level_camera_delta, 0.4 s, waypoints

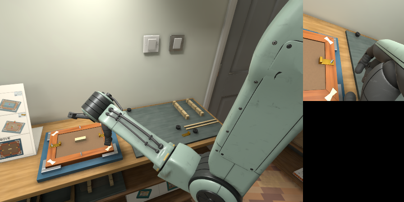R -131 493 514, -1 100 1, 19 -1 98, 28, tips 22 24 129, 22 89 131, 8 53 89, -13 48 79. Base. Camera 588, 3 52 85, 100 -5 0

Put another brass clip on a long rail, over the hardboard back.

R551501502499553500499t500500500m500500500r500500499 B500500500
